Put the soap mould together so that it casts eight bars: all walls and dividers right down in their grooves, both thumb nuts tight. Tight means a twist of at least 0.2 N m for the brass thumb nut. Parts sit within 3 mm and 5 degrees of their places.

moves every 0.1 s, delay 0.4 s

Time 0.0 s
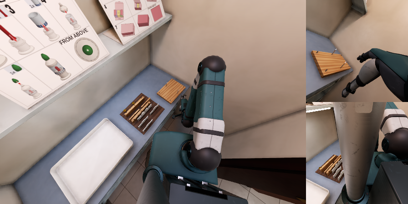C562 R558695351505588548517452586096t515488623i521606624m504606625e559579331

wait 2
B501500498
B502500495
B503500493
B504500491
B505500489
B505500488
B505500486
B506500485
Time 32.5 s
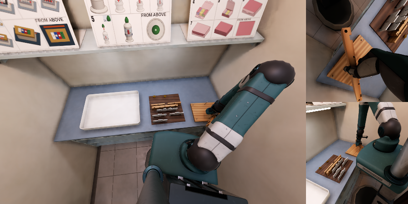C562 R629706335576563515435573522000t543535623i517526603m505554609e593565307

Rt496493500i501501502m500503505
Rt498499501
Rt498502502m500503505
Rt499503501m500504504
Rm500504504
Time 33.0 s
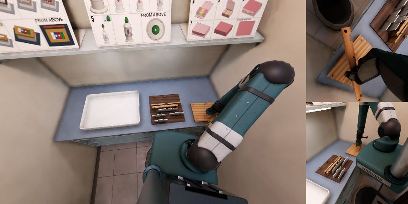C562 R629706334576563515435573522001t532524622i516525601m505557614e593565307

Ri500502502m500504504
Rm500503504
Rm500503503
Rt499502500
Rt497507501m500492501
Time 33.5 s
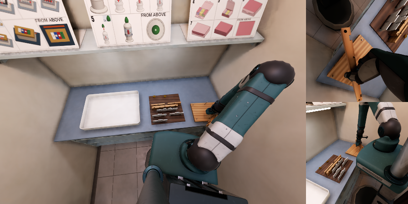C562 R629706334576563515435573522005t531523624i517524601m504563622e593565307

Rt498511501
Rt499511500m500491500
Rt500509499m500491498
Rt499514498m500490497
Rt499520496m500489497
Rt501525493m500491496
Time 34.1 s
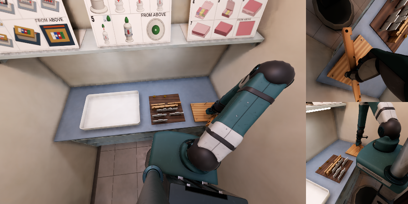C562 R629706334576563515435573522001t531526626i516525602m504559626e593565307

Rt501528491m500494496
Rt500528489m500499497
R502503501500500500500t500518492m501503498
hold
Rt489473508m501508505
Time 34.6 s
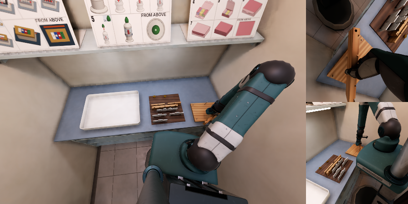C562 R629705334576563515435573522000t536536624i517525602m504552625e593565307

Rt489470509m501506505
Rt488470508m500504504
R502500500t491486502m499499500
R502497500t496503499m499497498
R502495500t499511498
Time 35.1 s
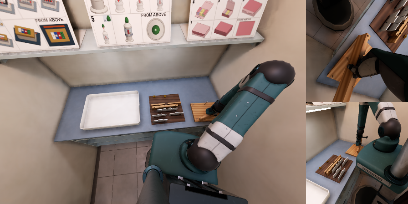C562 R629706334576563515435573521000t538547620i517525602m504555624e593565307

R500494499t500511499
Rt499508499
R500499500
R500500501
hold
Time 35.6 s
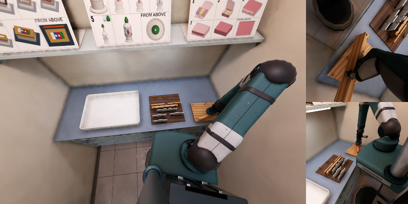C562 R629704334576563515435573522000t532528625i516525602m504556625e592564306

hold
hold
R501500499
hold
R500500500
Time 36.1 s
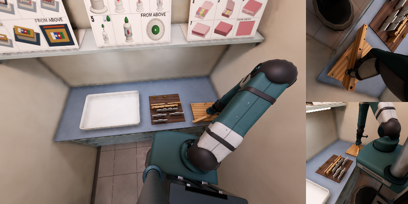C562 R629704334576563515435573522000t533532625i517526603m504556625e592563306

hold
Rt507499498
hold
Rt506499498
Rt505499499
Rt505499499
Rt505500499
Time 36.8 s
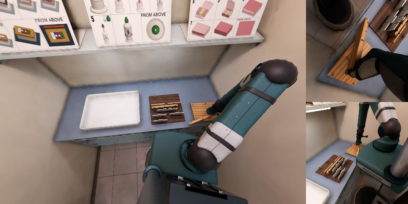C562 R629704334576563515435573522000t534532624i517526603m504556625e592563306

Rt505500499
Rt506500499
Rt506500499
Rt506500498
Rt506501498
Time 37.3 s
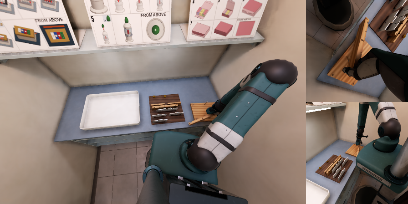C562 R629704334576563515435573522000t544531622i517526603m504556625e592563306

Rt506501498
Rt506501498
R499498500t506500498
R496493500t506500497
R492486500t505501497
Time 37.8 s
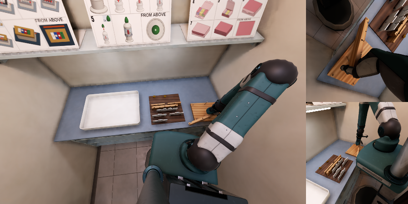C562 R629704334576563515435573522000t553531620i517526603m504556625e592563306

R487478498500500501500
R479481496502499500500
R466498494504496498500
R457514494506494496500
R453523495508493496500
